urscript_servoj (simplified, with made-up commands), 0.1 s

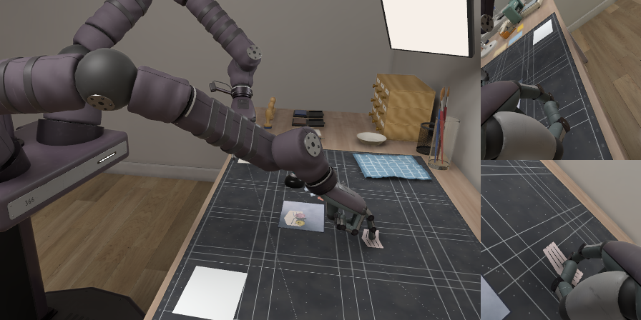R joints -6 78 22 64 -84 25 48, 790 83 11, 1 0 -100, 91 42 1, 0, tips 33 82 97, 22 121 137, 5 31 68, -9 30 61, -22 31 56. L joints 54 25 27 108 11 47 -109, 443 393 75, 0 0 -100, -34 94 0, 0, tips 32 -82 97, 22 -121 137, 5 -32 67, -9 -30 61, -22 -31 56. Torso joints 508. Camera 828 -732 509, -29 88 -37, 95 32 2
right: servoj([-0.1021, 1.3539, 0.3791, 1.1168, -1.4655, 0.4428, 0.8443])
right: rq_move(255)
right: set_thumb([0.033, 0.082, 0.097])
right: set_index([0.022, 0.121, 0.137])
right: set_middle([0.005, 0.031, 0.068])
right: set_ring([-0.009, 0.030, 0.061])
right: set_little([-0.022, 0.031, 0.056])
left: servoj([0.9434, 0.4413, 0.4733, 1.8849, 0.1889, 0.8145, -1.9081])
left: rq_move(255)
left: set_thumb([0.032, -0.082, 0.097])
left: set_index([0.022, -0.121, 0.137])
left: set_middle([0.005, -0.032, 0.067])
left: set_ring([-0.009, -0.030, 0.061])
left: set_little([-0.022, -0.031, 0.056])
set_torso([0.508])

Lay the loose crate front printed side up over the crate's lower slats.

right: servoj([-0.0498, 1.2615, 0.3223, 1.2629, -1.5204, 0.3744, 0.9221])
right: set_index([0.019, 0.117, 0.139])
right: set_middle([0.005, 0.031, 0.067])
right: set_ring([-0.009, 0.029, 0.061])
right: set_little([-0.022, 0.030, 0.056])
left: set_thumb([0.032, -0.082, 0.098])
